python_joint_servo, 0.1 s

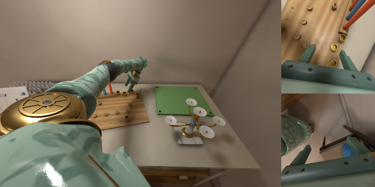R joints -2 8 25 113 139 138 72, 304 -399 772, 0 0 -100, 58 -82 0, 110. L joints 79 53 -85 41 119 -127 13, 434 596 914, -47 17 -87, 35 94 0, 74. Torso joints 345. Base. Head 50 41. Camera 118 65 1389, 48 58 -66, 77 -64 0
right.servo_j([-0.042, 0.143, 0.429, 1.980, 2.426, 2.417, 1.257])
right.gripper.move(0.110)
left.servo_j([1.380, 0.921, -1.482, 0.717, 2.078, -2.221, 0.220])
left.gripper.move(0.074)
torso.move(0.345)
base.move(0.000, 0.000, 0.000)
head.move(0.874, 0.717)

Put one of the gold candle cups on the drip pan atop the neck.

left.servo_j([1.331, 1.019, -1.456, 0.803, 1.936, -2.101, -0.013])
